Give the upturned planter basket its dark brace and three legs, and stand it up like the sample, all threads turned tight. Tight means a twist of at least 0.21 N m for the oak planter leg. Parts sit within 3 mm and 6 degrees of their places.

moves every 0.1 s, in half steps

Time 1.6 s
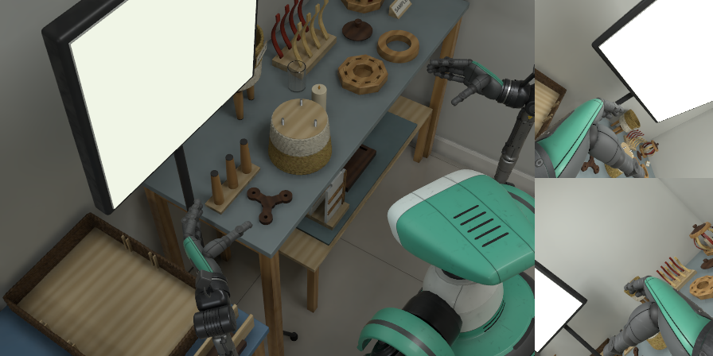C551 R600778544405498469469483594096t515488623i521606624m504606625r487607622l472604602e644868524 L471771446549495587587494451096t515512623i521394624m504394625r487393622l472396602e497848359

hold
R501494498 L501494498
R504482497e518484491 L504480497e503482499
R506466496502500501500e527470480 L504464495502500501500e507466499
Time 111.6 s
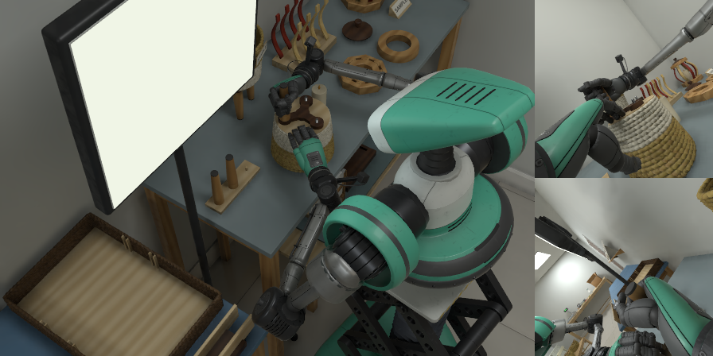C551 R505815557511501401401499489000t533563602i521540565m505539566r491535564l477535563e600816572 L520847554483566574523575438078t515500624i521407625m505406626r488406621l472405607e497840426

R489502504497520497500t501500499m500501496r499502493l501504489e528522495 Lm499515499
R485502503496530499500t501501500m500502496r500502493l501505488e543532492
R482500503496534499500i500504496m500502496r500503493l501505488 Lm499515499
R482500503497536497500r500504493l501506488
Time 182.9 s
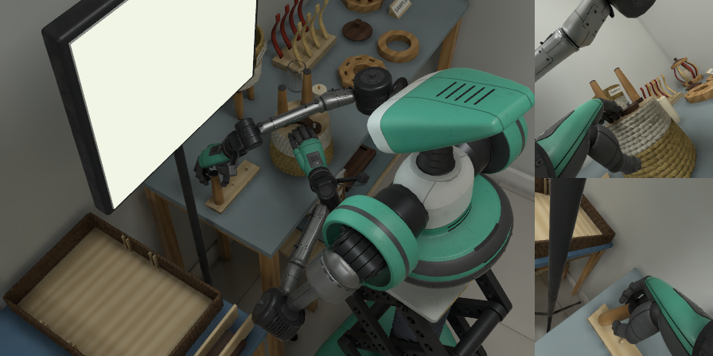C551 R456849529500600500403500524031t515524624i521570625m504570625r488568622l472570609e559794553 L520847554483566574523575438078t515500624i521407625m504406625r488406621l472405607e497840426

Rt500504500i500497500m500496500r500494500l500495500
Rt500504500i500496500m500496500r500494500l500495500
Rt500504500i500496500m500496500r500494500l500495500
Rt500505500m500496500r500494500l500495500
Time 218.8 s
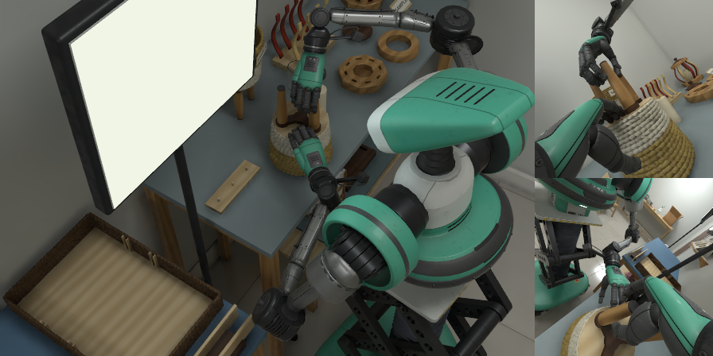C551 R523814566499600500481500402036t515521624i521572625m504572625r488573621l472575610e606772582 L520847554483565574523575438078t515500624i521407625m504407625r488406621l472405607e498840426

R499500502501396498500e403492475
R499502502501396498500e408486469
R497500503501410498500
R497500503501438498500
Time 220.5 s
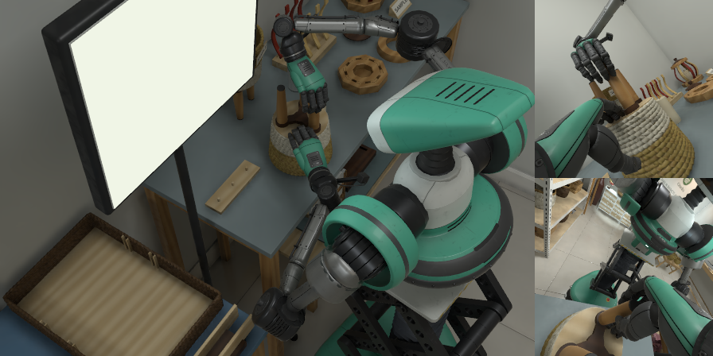C551 R523815566500600500557500418016t514533623i521564625m504563624r488561622l472563609e587770576 L520847554483565574523575438078t515500624i521407625m504407625r488406621l472405607e498840426

R501500498501590498500l500497500
R501500498501600498500r500498500
R501500498500604500500e598496523 Li501501501m501512500
R500500500502604501500t506530487i497481493
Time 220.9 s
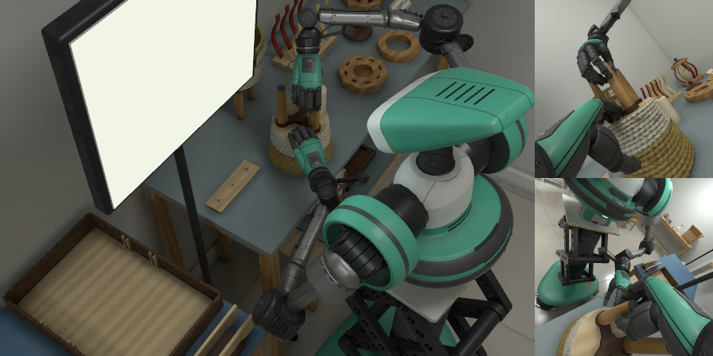C551 R523814566501600500485500401015t514533623i523563625m503562625r488559622l472560609e604769581 L520847554483565574523575439078t515500624i521407625m503407625r488406621l472405607e498840426

R500500500502604501500t506528488i497482493m501492497
R498502499500604500500t505527489i498483494m501493497e592488499
R498502499500604500500t505525490i499483494 Li500501500m500512499
R498502499500598500500t504524490i499484494m501494497
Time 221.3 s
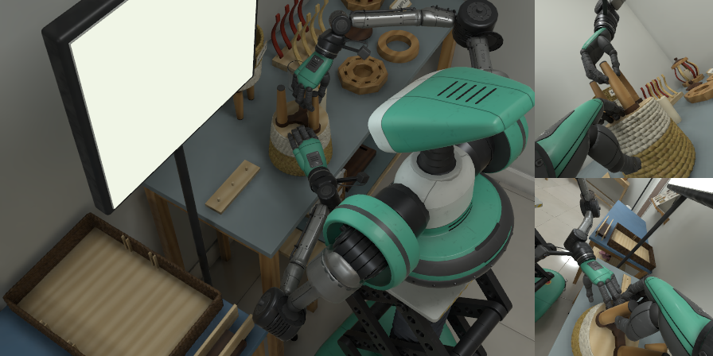C551 R523814566501600500420501440015t514532623i522563625m504562624r488559622l472560609e624767582 L520847554483565574523575439078t515500624i521407626m504407626r488406621l472405607e498840426

R496502499500592500500t504523491i498485495e544472488
R496500499501590498500
R496500499501588498500t505526490i498485495
R494502500501588498500 Li501501499
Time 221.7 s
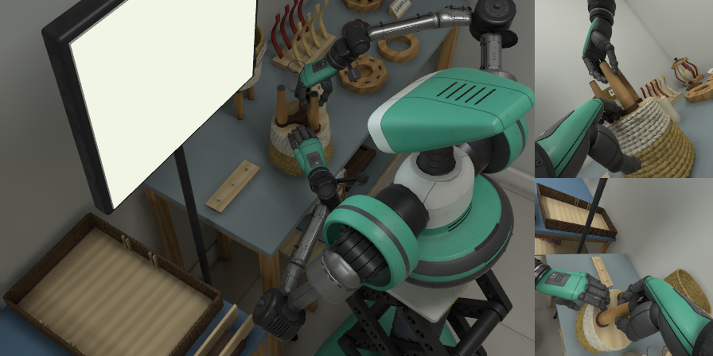C551 R523814565500600499400500503015t514532623i521563625m504562624r488559622l472560609e631761579 L520847554483565574524575439078t515500624i521407626m504406625r488406621l472405607e498840426

R496502502501592498500e469458490
R495502503503596497500
R495502503503600497500
R493502505504604498500e412448480 Lm501513500
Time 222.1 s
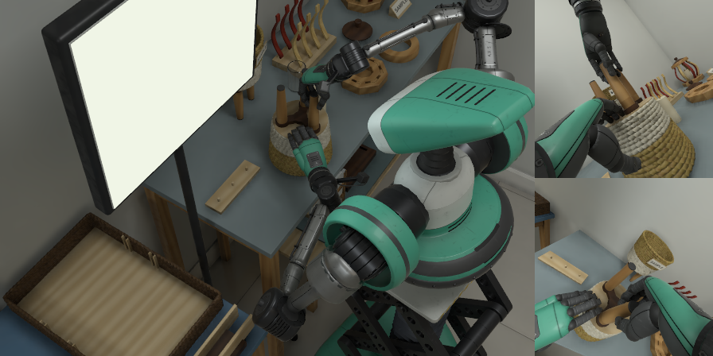C551 R523814565500600499426501567016t514532623i521563625m504562624r488559622l472560609e621752577 L520847554483566573524575438078t515500624i521407625m504406625r488406621l472405607e498841426

R495502506504606498500e398450472 Li501501501
R495500506503606497500e394464468
R495500506501606496500e397480467
R496502507503606497500e402492467
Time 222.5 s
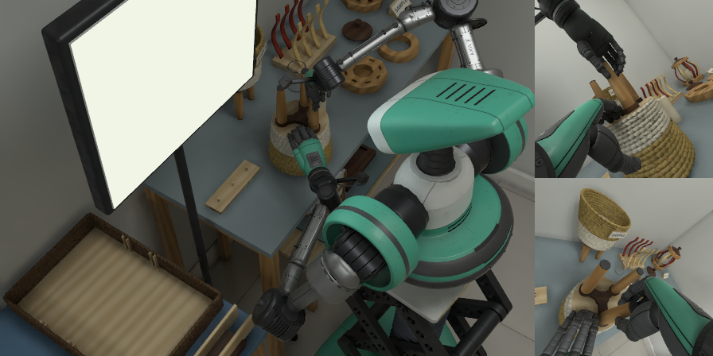C551 R522814565499600499485501599016t513532623i521563625m504562624r488559622l472560609e601744571 L520847554483566573524575438079t515500624i521406625m504406625r488406621l472405607e498841426

R498502506503606497500e412500468 Li500502500
R498502506501604496500e421504467
R498502506501604496500e432504466 Lm500514499
R499502504501602496500t508526490e443498462
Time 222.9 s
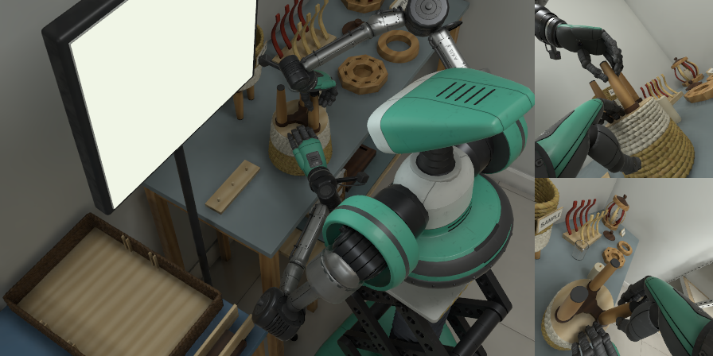C551 R522815565499600500559501581016t512532623i521563625m504562624r488559622l472560609e585744564 L520847554483566573524575438079t515500624i522406625m504406625r488406621l472405607e498840426

R500502503500586497500e456498468 Li499502501
R502500501500572497500t511526490m501491497 Lm500514499
R503502500498564499500e476498479 Lm500514499
R500502500498542499500t514525490m500490496e481486473 Li500502500
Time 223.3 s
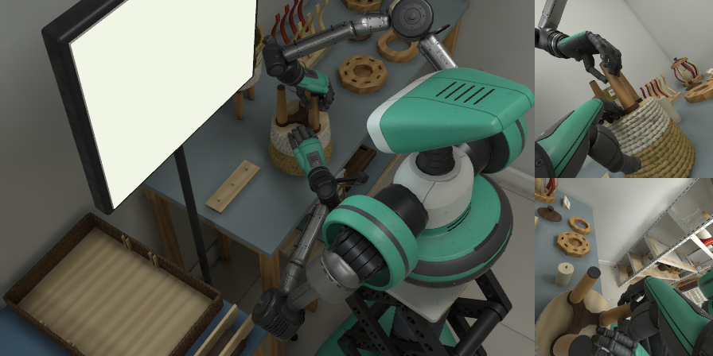C551 R522815566500600500596500527015t508532623i522562625m504564625r488559622l472560609e577744559 L520847554483566574523575438078t515500624i521407626m504406625r488406621l472405607e497840426

R500500500500518500500 Li500502500
Rt517525491i499488496
hold
Rt514521493i498490496m501492497 Lt500497500i500501500m499510500r500503500l500507502
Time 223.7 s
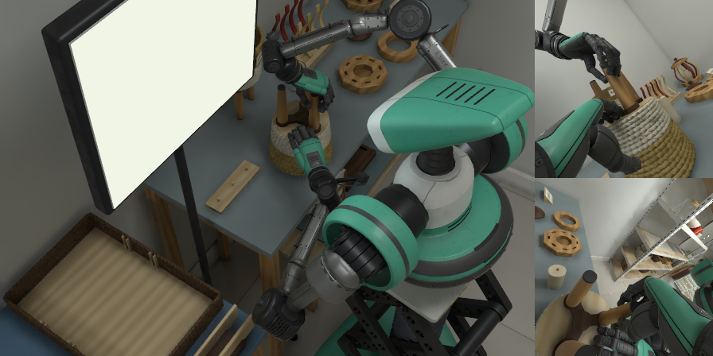C551 R522815566500600500598500519014t508533623i522562625m503563625r488559622l472560609e576742557 L520847554483566574523575438078t515500624i521407626m505406625r488406621l472405607e498840426

R499500502500498500500t506509498i499496499m500497499 Lt500491500i500499500m499503500r500508500l500511502
R499502502500494500500t499500500i499500500m500501500 Lt500487500m500501500r500513500l500510502
R499502502500484500500t500499500i500501500m500501500r500501500l500501500 Lt500492500m500501500r500501500
R498502499498474499500t500498500i500501500m500502500r500503500l500503500 Lt500496500i500505500m500503500r500502501l500495500
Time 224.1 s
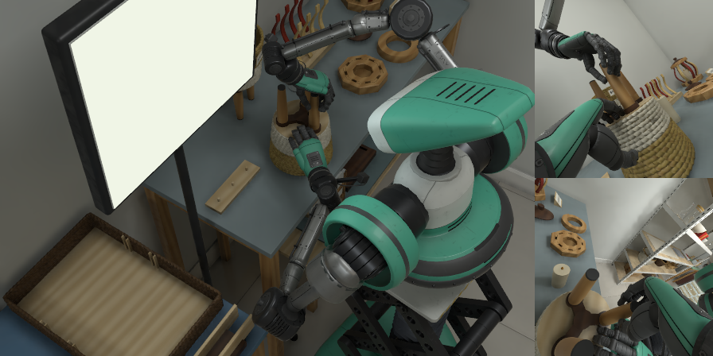C551 R522815566500600500596500528018t507531623i522564625m503565625r488559622l472561609e577742557 L520847554483566573523575438069t515489624i521405625m504405625r488407621l472416609e498840426

R498502499498456499500t501498500i500502500m500502500r500504500l500504500
R498502499499436502500t501495500i500504500m500504500r500506500l500506500e519476496 Lr500502501
R500502497499418502500t504490501i499510500m500508500r500510500l500513500 Li500504501
R500500497500406500500t505492501i499507500m501506500r500510500l500510500 Lr500501500
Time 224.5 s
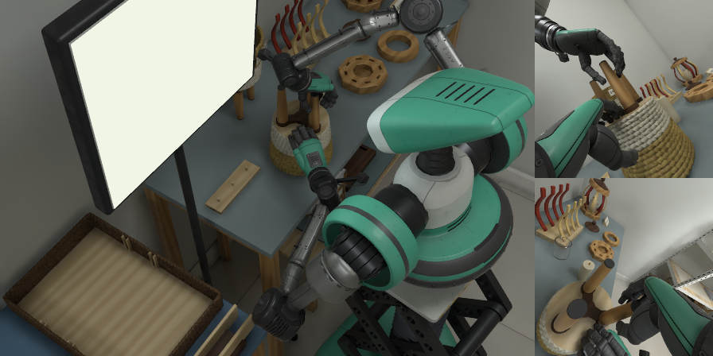C551 R522815565500600500569500573032t510523624i522571625m503571625r488568622l472571610e581738557 L520847554483566573523575438068t515488624i521406625m504405625r488406622l472410609e498840426

R498498499500400500500t505495501l500507500
R500500500499398502500t504499500e568480521
R500500500497398500500
R501500498497398500500t501500500r500501500e588516548
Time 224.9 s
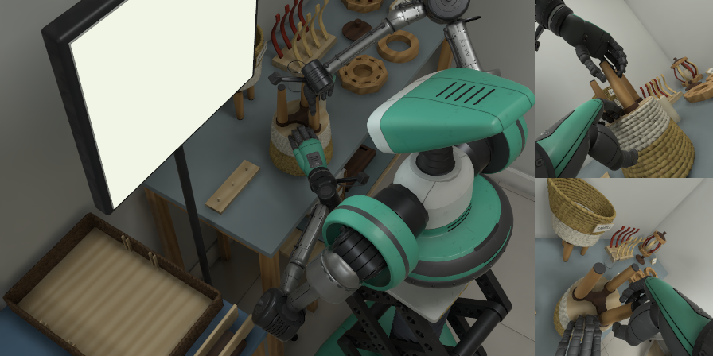C551 R522815565501600500498500600037t514521624i521572625m504573625r488573622l472575609e596734562 L520847554483566573523575438068t515488624i521405625m504404625r488406621l472410609e498840426

R501500498499396502500
R500500500499396502500
R500500500499398502500e599562550
R502500501497398500500
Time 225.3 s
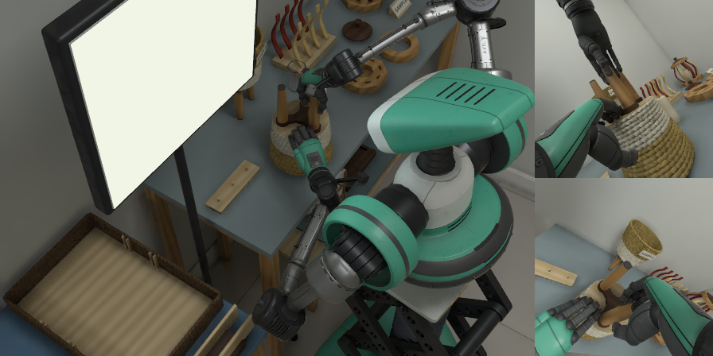C551 R522815564501600500428501570037t514521624i521572625m504573625r488574622l472575609e616743573 L520847554483566573524575438068t515488624i521405625m504404625r488406621l472410609e498840426

R503502503497402500500
R502502504499406502500
R500502503499410502500 L497500497
R500500503502412501500e520556517 L495486490
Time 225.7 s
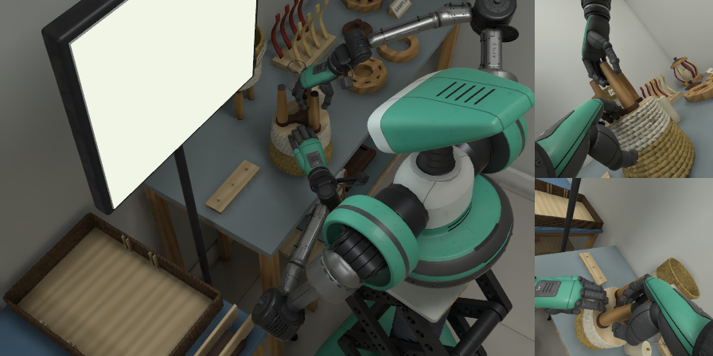C551 R523815564500600502400500506037t514521624i521572625m504573625r488574622l472575609e629756578 L520847554483566573524575438067t515488624i521407626m504406625r488407621l472410609e497840426

R502502501510410503500e509560518 L492468485498498496500t500497500i500507500m500506500l500501500
R504502498522408508500 L487450484502494488500t500496500i500505500m500505500r500501500l500503500
R507502498531406516500 L482440484506492481500t500494500i500505500m500505500r500502500l500503500
R508504496538408527500 L477440491509486471500t500499500i500500499r500504500l500503500
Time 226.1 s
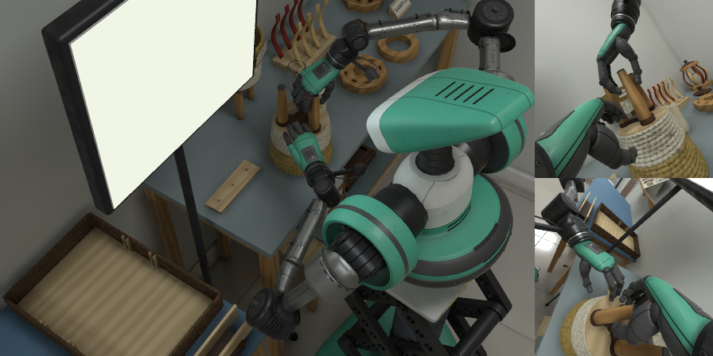C551 R523815565486597518419499441037t514521624i521572625m504573625r488574622l472575609e631766580 L516836550487566574535573441055t515484624i521414626m504412625r488409621l472413609e494838425

R508506499537412537500 L471444497511482459500t499500500i500505499m500507500r500509500l500505500
R510508503534418547500 L469440500514476449500t500501500i500504500m500505500r500512500l500505500
R509512505529422553500 L466436503515474445500i500506500m500505500r500505500l500504500
R509516505522426555500e535566493 L468444510515474445500i500505500m500505500r500505500l500502500
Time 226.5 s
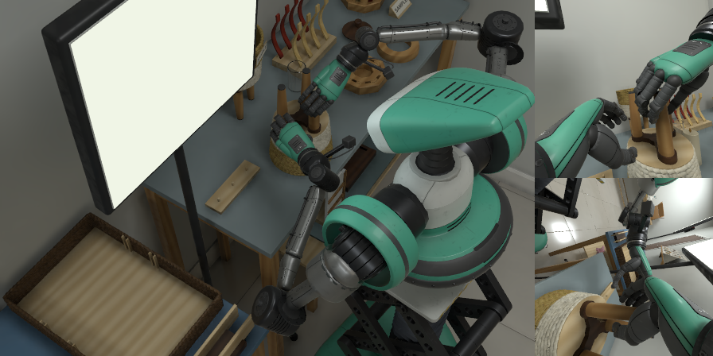C551 R523816565442579518468498405037t514521624i521572625m504573625r488574622l472575609e639776580 L510823551498561579570558457050t515484624i521419625m504418625r488419621l472419609e497840428

R505520507515428557500e518576494 L471452515517474446500t500494500m500502500
R502524510505428559500e497574497 L473460522515472445500t500501500i500501500r500501500
R499528510498428561500e472574502 L477466527515472445500t500495500i500504500m500502500r500501500
R495530509490426562500e442592501 L478470532515472445500t500503500i500501500
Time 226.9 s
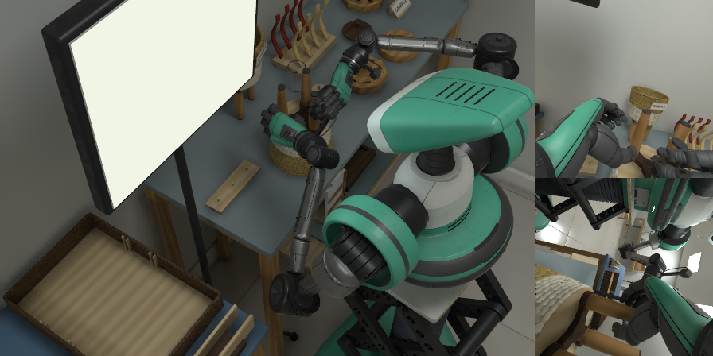C551 R523820566413546479522498403037t514521624i521572625m504573625r488574622l472575609e639792579 L505814556505551586594526479044t515481624i521423625m504421625r488421621l472419609e506845440

R492534506481424563500e401616493 L480472536515472445500t500502500
R492536501479444556500e405626472 L485484540512480458500
R490536494481478544500e440632447 L492502540507488477500
R492532491484504531500e467628425 L499508538503494490500
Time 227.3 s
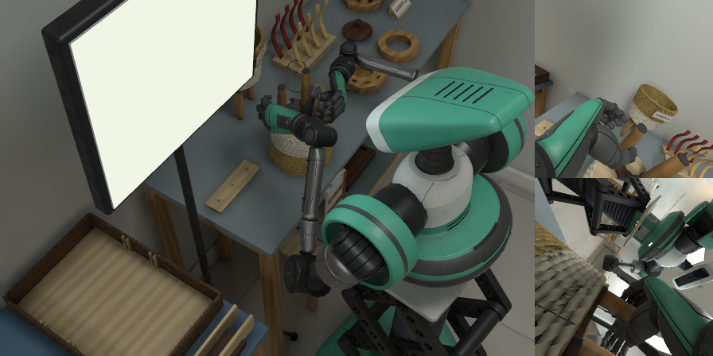C551 R522826565414507449552500414037t514521624i521572625m504573625r488574622l472575609e622818574 L502812566506543590600501493046t515484624i521422625m504422625r488421621l472419609e515846454

R498526493490518518500e497594432 L503512537
R500516497496524507500e520552454 L503512534
R498506499499516502500e518524479 L502510520500500500500
R498500499500506500500 L502504507
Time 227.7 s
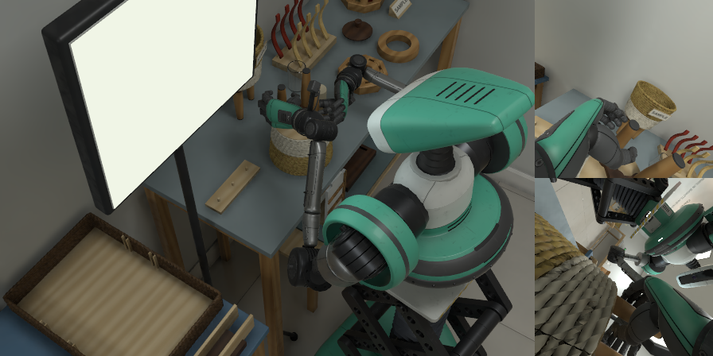C551 R522829565409500460540499409037t514521624i521572625m504573625r488574622l472575609e624832563 L503814571506542590600500494046t515484624i521422625m504422625r488421621l472419609e517845458

R498500499 L500502500
hold
R498500499 Lt500498500i500502500m500502500r500503500l500503500
R491498495 Lt500492500i500508500m500508500r500508500l500509500
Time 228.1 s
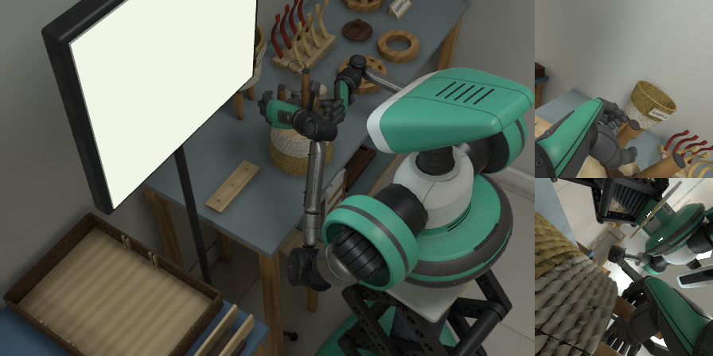C551 R521829565408500460540500408037t514521624i521572625m504573625r488574622l472575609e624832563 L503814571506542590600500494044t515483624i521424625m504424625r488423622l472421609e517845458

R482498493e481510492 Lt500488500i500512500m500512500r500512500l500512500
R479500490e476514488 Lt500489500i500511500m500512500r500512500l500512500
R479500490e478510489 Lt500490500i500510500m500507500r500510500l500505500
R479498490e481506494 Lt500497500i500505500m500505500r500505500l500505500
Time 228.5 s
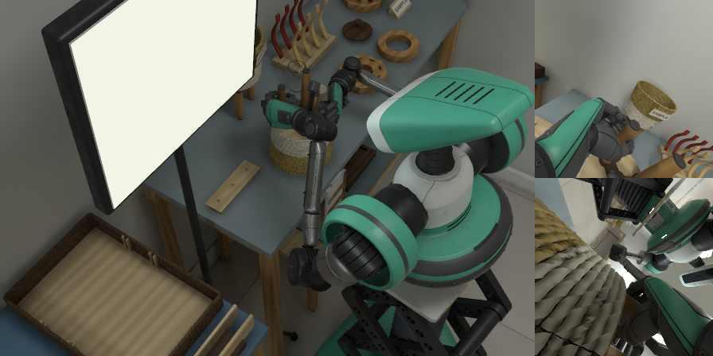C551 R517829563408500460540499408037t514521624i521572625m504573625r488574622l472575609e619834561 L503814571506542590600500494021t515472624i521436625m504435625r488436622l472433609e517845458

R478498489 Lt500501500i500500499m500501500r500505500l500505500
R478500489 Lt501487496i500506498m500504498
R479498490 Lt503473489i499513495m500508496
R481498492 Lt504465484i499518493m500511495r500505498
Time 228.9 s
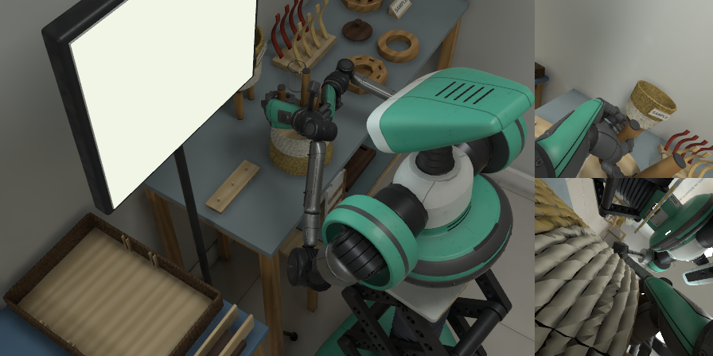C551 R512828561408500460540499408037t514521624i521572625m504573625r488574622l472575609e615835561 L503814571506542590600500494018t515469624i521437625m504436625r488439622l472438609e517845458

R481498492 Lr500506498
Lt504467485i499519493m501512496l500502500
R497500497
hold
Lt504468485i500518493
Lt503470487i500517494m500511496r501506498
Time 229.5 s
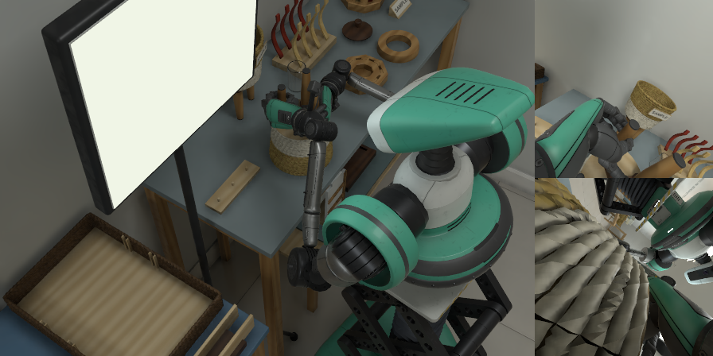C551 R510828560408500460540500408037t514521624i521572625m504573625r488574622l472575609e613835560 L503814571506542590600500494017t515469624i521437625m505436625r487440622l472440609e517845458

Lt503471488
Rt505502501i500505500m500501501 Lt503472488i499516494
Rt528515498i501524499m500513503r500505501l500501500
Rt548536486i503545491m499539502r498525501l498508499
Rt547554469i504554481m500557492r497545494l494521495
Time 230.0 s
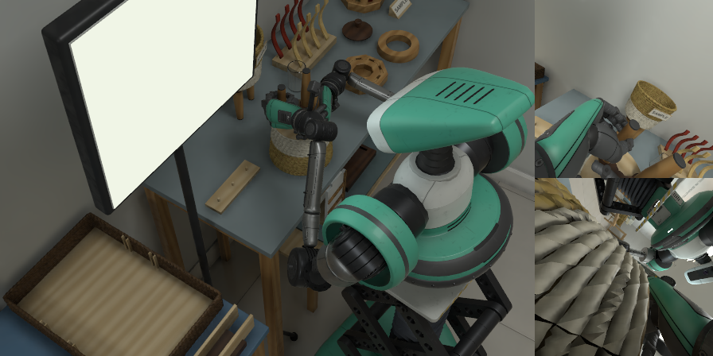C551 R510828560408500460540500408043t543535622i522597624m504589629r487582623l472577609e613835560 L503814571506542590600500494017t515469624i520438625m504436625r487440622l472440609e517845458

Rt521562457i504544475m500559478r496557480l490536485
Rt497556457i503524482m501536480r497544477l491534482
Rt491547462i502510490
Rt496533471i500497503m500502498 Lt504469488i500513496m500508497
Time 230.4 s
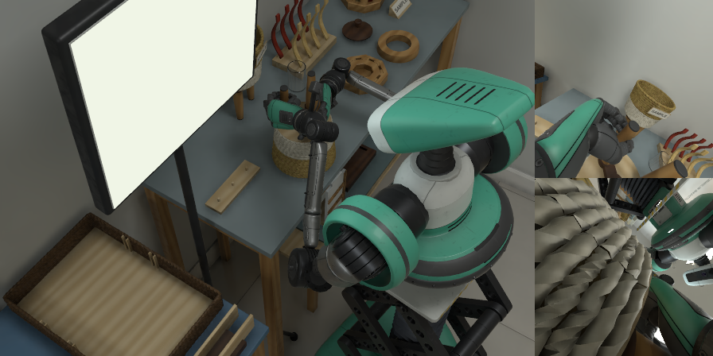C551 R509826560408496460540502408057t563571604i526641600m504647608r483641601l461617592e612834560 L504814571506542590600500493017t514471624i520440624m504438625r487441621l472440609e517845458

Rt500520482i498456520m500480513r500492507l500500499
Rt492514488i495412504m500423513r503446521l503477513
Rt481503495i495410463m501398475r506403496l511435506
Rt475495499i497446446m501422441r507410454l516423474
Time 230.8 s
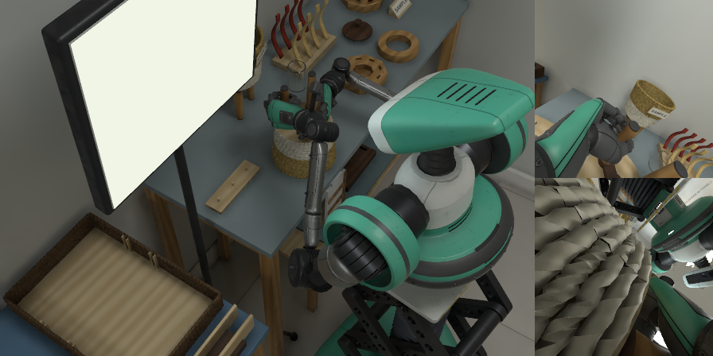C551 R510826559409497459541503409000t555572604i522558604m505570620r488585620l466589604e612834561 L504814571507542590600500493017t514471624i521440625m504438625r487441621l472440609e517845458

Rt480494499m501470445r502452442l512448452
Rt489497498i499499484r501490463l507485456
Rt494497499i500502491l502502476
Rt496499499i500504492m500503495r500501495l501504484
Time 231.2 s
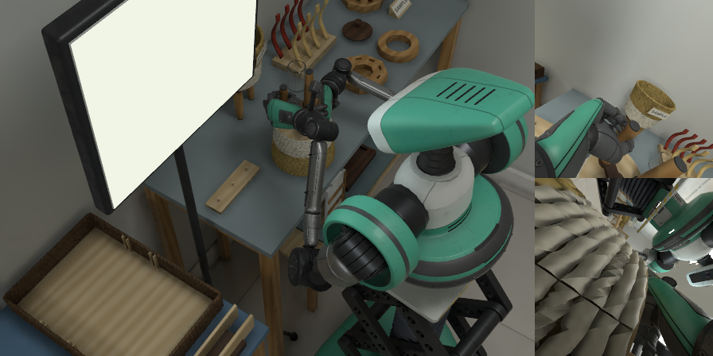C551 R510827559408501460540503408000t535566602i520537568m506537567r490535564l477536562e614834561 L503814571506542590600500493017t515471624i521440625m504438625r488442621l472440609e517845458

Rt497498499i500506493m500504495r500502495l501505486 Lt502471489i500511496r500503499
Rt499498499i500507494r500502494l502504487 Lt502475491i500509496m500506497r500502499
Rt501500500i501508494m500505496l502505487 Lt501477492i500508497
R501506508492508501500m500506496r500503494l502505487 Lt501479493i500507497m500505498
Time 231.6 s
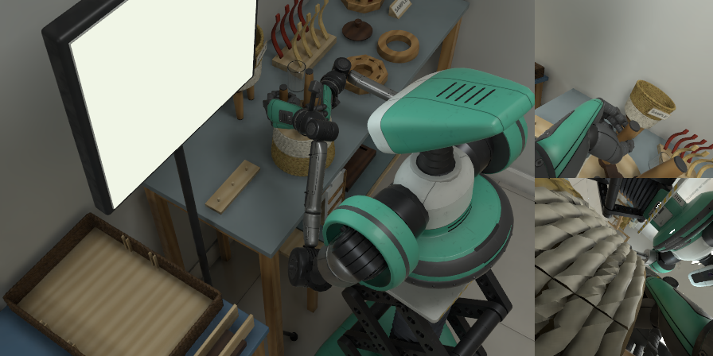C551 R510828559408503460540503408000t534564601i519537566m506536566r490534562l477535559e614834561 L503814571506542590600500493018t515471624i521439625m504438625r487442621l472440609e517845458

R500506513494522500500i502509494m500507496r500504494 Lr501501500
R498508514494530500500i501510494r500505495 Lt501476492i499508497m501505498
R500508516494532500500i501510493m500508496r500505495l502506488 Lt502475491i499509497m501506498
R501508514494534500500i501510493r500506495l502506488 Lt502472489i499510496m501507497r500502499
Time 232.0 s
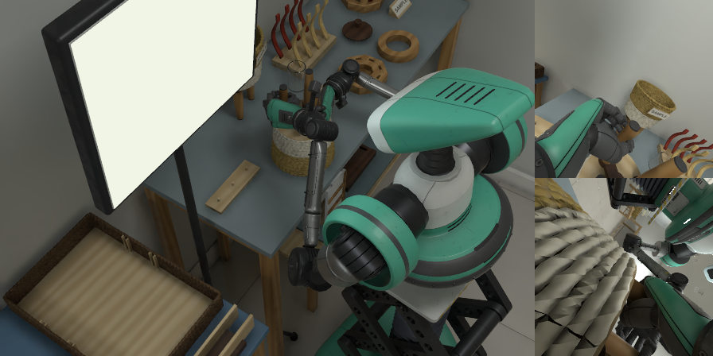C551 R509828562403506475525506403000t535564602i520538567m506537566r490534561l477534558e621835560 L503814571506542590600500493018t515471624i521439625m504438625r488441621l472440609e517845458

R501508514494536500500m500508495e549512479 Lt502471489i499511496r500503499
R502508513496536502500m500509495r500506495 Lt502470488
R501508511497536500500r499507495 Lt502469488i500512496m500508497
R502508510496536502500m500509494r499507494
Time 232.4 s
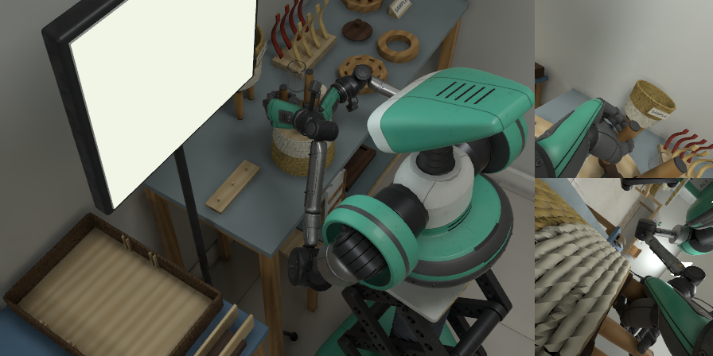C551 R509829566401510502499509400000t535565602i520539568m506538567r491535561l478534557e630836558 L503814571506542590600500493017t515471624i521439625m504438625r488441621l472440609e517845458

R502506513495536503500r499507494
R504506514495536503500m500509493r499507494l502506489 Lt502471488
R506506515495538506500 Lt502472489i499511496m500507497
R507506511495530506500i502508491r499507493 Lt502474490i499510496
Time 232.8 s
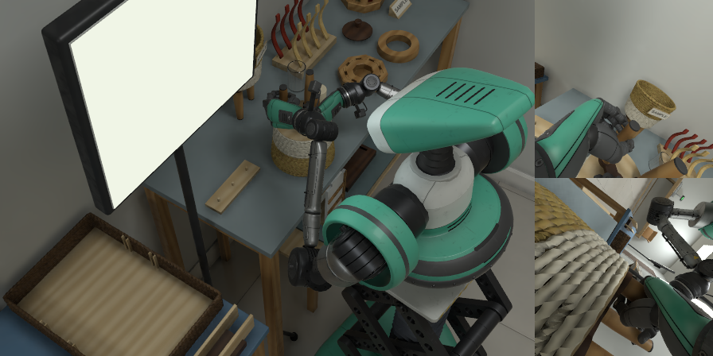C551 R509829569404510525476510403000t535565602i520540568m506539567r490536561l479534557e637836555 L503814571506542590600500493017t515471624i522439625m504437625r488441621l472440609e517845458

Rm500508492
R503506503l502506490 Lt502475491i499509497
Ri501507490 Lm500506497r500502499
Lt501476491
Rm499508491l501506490 Lt500488497i500504499m500503499r500501500
Lt500501500i501500500m501500500r501500500
Ri501507489m500507491 Lt500501500i500499500m500499500r500499500l500499500
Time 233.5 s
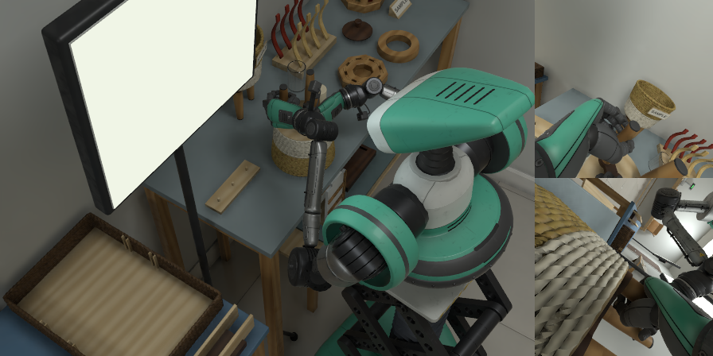C551 R510829570405511530471510405000t535565602i520540568m505539567r490536561l479535557e639836555 L503814571506542590600500493020t515473625i522439625m504437625r488441621l472440609e517845458

Lt500501500i500498500m500498500r500498500l500498500
Ri501507489r500507493l501505490 Lt500500499i500497500m500497500r500497500l500497500
Ri501507489l500505491 Lt500500499i500496500m500496500r500496500l500496500
Ri501507489l501506491 Lt500505499i500491500m500491500r500487500l500487500
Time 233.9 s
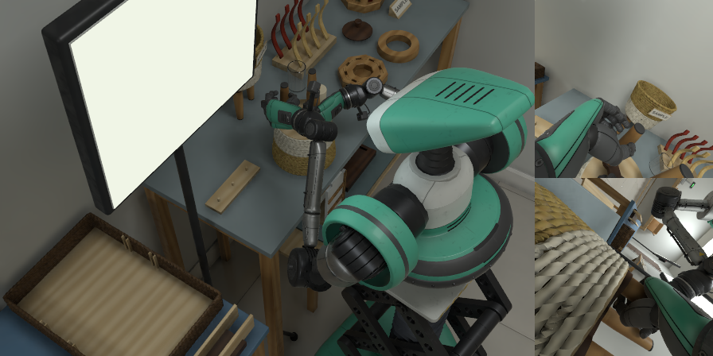C551 R510829571405510530471509405000t535564602i520539567m505538566r491535560l478534556e639836554 L503814571506542590600500494027t515477624i522436625m504434625r488438621l472437609e517845458

Rl501506491 Lt500511499i500486500m500487500r500487500l500485500
Rl500506492 Lt500515500i500484501m500485501r500483500l499482500
Rl500506492 Lt500509500m500490500r500488500l500487500
Lm500495500
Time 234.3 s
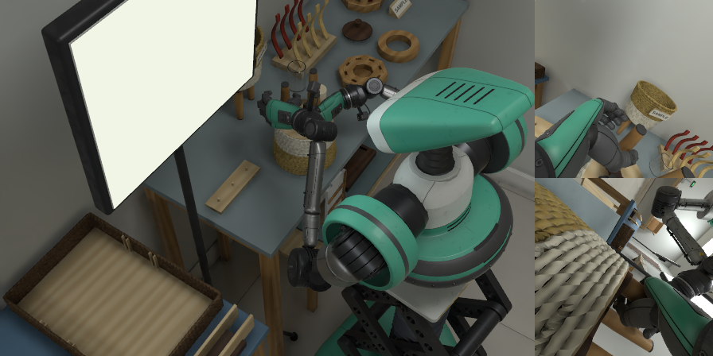C551 R510829571405510531470509405000t535564602i520539567m505538566r491535560l478534556e639836554 L503814571506542590600500494053t515489624i522420626m504420625r488422621l472419610e517845458

hold
Rr499508494 Lt500499500
hold
Rl500506493
Ri501507489
L501494490
L499488473
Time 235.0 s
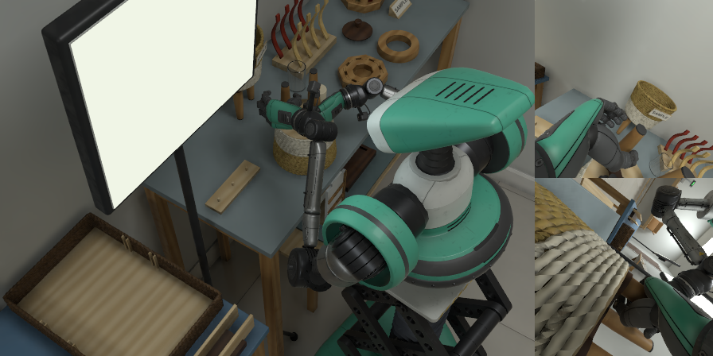C551 R510829571405510531470509405000t535564602i520539567m505538566r490535560l477534556e639836554 L503814571506542590600500494057t515489624i522418626m504417625r488417621l472414609e517845457

Rl500506493 L488484453497498503500
Rm500509493 L474484438495496509500
L453492429491492514500
L438502424487488518500
